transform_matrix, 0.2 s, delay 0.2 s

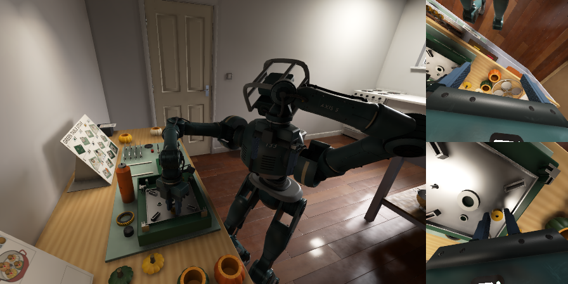R 515 -67 99, 1 0 -100, -29 96 0, 31. L 309 171 327, 0 0 -100, 0 100 0, 110. Base. Camera 777 419 618, -62 -67 -42, -74 67 2
right matrix: -0.958 -0.288 0.009 0.515 -0.288 0.958 0.004 -0.067 -0.010 0.001 -1.000 0.099; gripper: 0.031
left matrix: -1.000 -0.001 0.000 0.309 -0.001 1.000 -0.001 0.171 0.000 -0.001 -1.000 0.327; gripper: 0.110
base: 0.000 0.000 0.000

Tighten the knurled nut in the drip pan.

right matrix: -0.774 -0.633 0.003 0.515 -0.633 0.774 -0.001 -0.066 -0.001 -0.003 -1.000 0.097; gripper: 0.000
